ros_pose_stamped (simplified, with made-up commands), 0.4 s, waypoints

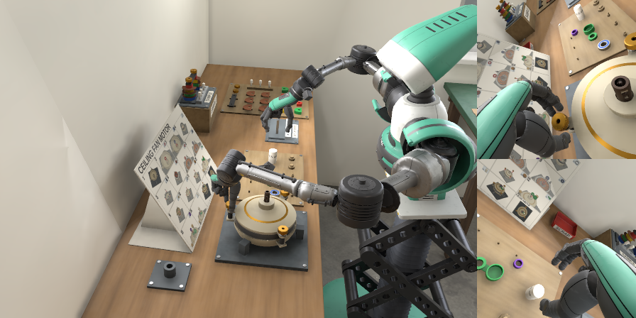R 448 -215 151, 0 1 -100, 100 1 0, 56, tips 15 11 124, 24 82 125, 7 82 126, -10 40 66, -21 39 60. L 567 185 102, -1 1 -100, -24 97 1, 34, tips 15 -22 124, 24 -71 125, 6 -71 125, -10 -40 66, -22 -39 60. Base. Camera 455 1283 926, 7 -85 -52, -99 -10 3
right_pose: {position: {x: 0.4481, y: -0.2146, z: 0.1509}, orientation: {x: -0.703, y: -0.711, z: -0.003, w: 0.002}}
right_gripper: {position: 0.0558}
right_thumb: {thumb_x: 0.0151, thumb_y: 0.0112, thumb_z: 0.1243}
right_index: {index_x: 0.0241, index_y: 0.0819, index_z: 0.1253}
right_middle: {middle_x: 0.0065, middle_y: 0.0822, middle_z: 0.1256}
right_ring: {ring_x: -0.0097, ring_y: 0.0405, ring_z: 0.0662}
right_little: {little_x: -0.0213, little_y: 0.0394, little_z: 0.0599}
left_pose: {position: {x: 0.5670, y: 0.1849, z: 0.1018}, orientation: {x: 0.121, y: -0.993, z: -0.006, w: 0.003}}
left_gripper: {position: 0.0341}
left_thumb: {thumb_x: 0.0154, thumb_y: -0.0221, thumb_z: 0.1244}
left_index: {index_x: 0.0239, index_y: -0.0714, index_z: 0.1252}
left_middle: {middle_x: 0.0059, middle_y: -0.0711, middle_z: 0.1253}
left_ring: {ring_x: -0.0099, ring_y: -0.0402, ring_z: 0.0658}
left_little: {little_x: -0.0215, little_y: -0.0388, little_z: 0.0597}
base: {forward: 0.0000, left: 0.0000, turn_left: 0.000}

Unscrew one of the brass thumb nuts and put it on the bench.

right_pose: {position: {x: 0.4479, y: -0.2149, z: 0.1505}, orientation: {x: -0.703, y: -0.712, z: -0.003, w: 0.003}}
right_gripper: {position: 0.0561}
right_thumb: {thumb_x: 0.0151, thumb_y: 0.0113, thumb_z: 0.1243}
right_index: {index_x: 0.0241, index_y: 0.0815, index_z: 0.1252}
right_ring: {ring_x: -0.0097, ring_y: 0.0405, ring_z: 0.0656}
right_little: {little_x: -0.0212, little_y: 0.0394, little_z: 0.0600}
left_pose: {position: {x: 0.5664, y: 0.1838, z: 0.1029}, orientation: {x: -0.235, y: -0.972, z: -0.003, w: 0.002}}
left_gripper: {position: 0.0339}
left_thumb: {thumb_x: 0.0153, thumb_y: -0.0218, thumb_z: 0.1245}
left_middle: {middle_x: 0.0059, middle_y: -0.0712, middle_z: 0.1253}
left_ring: {ring_x: -0.0099, ring_y: -0.0403, ring_z: 0.0658}
left_little: {little_x: -0.0213, little_y: -0.0387, little_z: 0.0598}
base: {forward: 0.0000, left: -0.0001, turn_left: 0.000}
